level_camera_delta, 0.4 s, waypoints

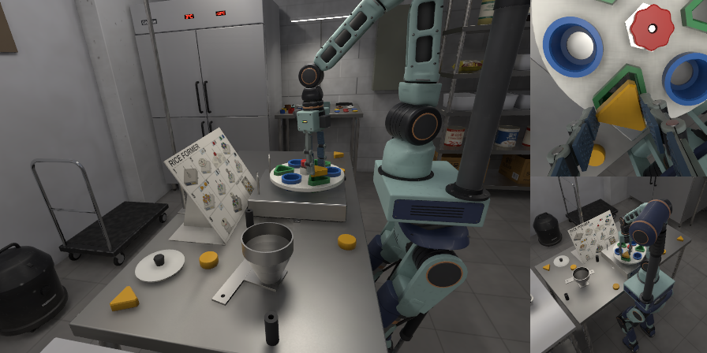R 150 324 860, 5 100 -5, 68 0 73, 51. Base. Camera 502, -2 38 92, 100 6 0

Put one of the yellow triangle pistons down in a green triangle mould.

R501500502500500500490 B500500500
